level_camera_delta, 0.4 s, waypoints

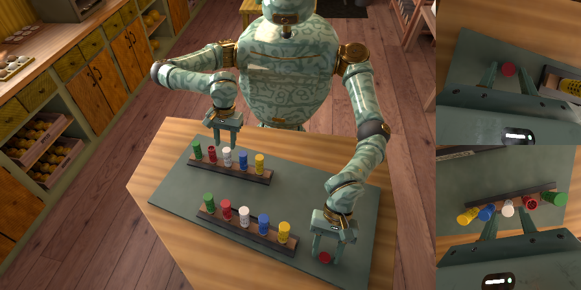R -46 660 608, -6 99 -15, -93 0 36, 43. L 215 778 270, -18 87 -46, -93 0 36, 46. Base. Camera 808, -8 74 67, 99 11 0

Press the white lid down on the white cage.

R502505499499500500500 L500499500 B500499500
